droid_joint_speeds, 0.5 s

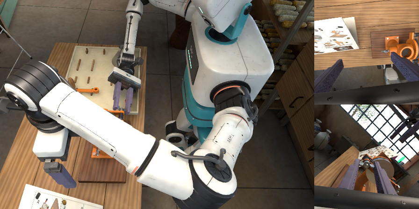R joints 94 31 -132 110 67 39 155, 384 100 159, 2 100 0, 82 -2 57, 38. L joints 134 50 -114 81 -65 106 -150, 470 351 310, 0 0 -100, 4 -100 0, 128. Torso joints 357. Base. Camera 305 577 835, -6 -59 -80, -100 2 6

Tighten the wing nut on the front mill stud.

[0.00, -0.01, -0.01, 0.00, 0.02, 0.02, 0.20, 1.00, 0.00, 0.00, 0.00, 0.00, 0.00, 0.00, 0.00, 0.00, 0.000, 0.000, 0.000, 0.000]
